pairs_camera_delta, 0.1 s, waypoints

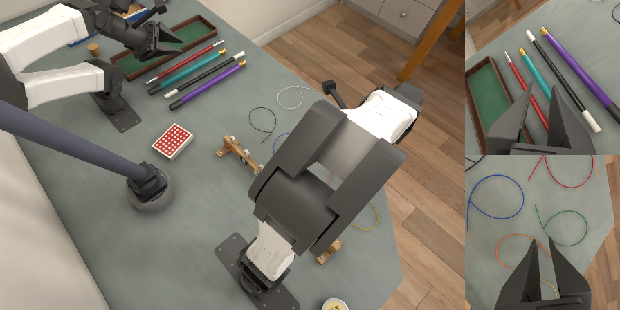R 234 -33 683, 4 24 97, 84 -53 10, 18. L -147 -299 793, 69 11 72, -1 99 -14, 28. Camera 647, 0 -51 -86

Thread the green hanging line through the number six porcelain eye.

R: position x=-1 y=-7 z=+21 rotation rx=-4.5 ry=-5.8 rz=-3.3 | L: position x=+0 y=+0 z=+0
